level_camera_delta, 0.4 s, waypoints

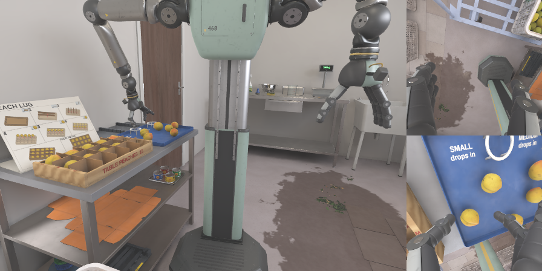R -368 301 1344, 13 96 23, 46 -27 85, 68, tips 0 -43 144, 23 102 129, 0 42 146, -23 101 131. L 393 118 605, 0 100 0, -98 0 18, 126, tips 0 76 145, 23 -74 147, 0 -74 147, -23 -74 147. Base. Camera 421, 1 27 96, 100 -2 0

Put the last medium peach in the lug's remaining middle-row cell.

R536500647499457501499t500499500i500500500m500500500r500502498 L500500500500500500500 B500500500
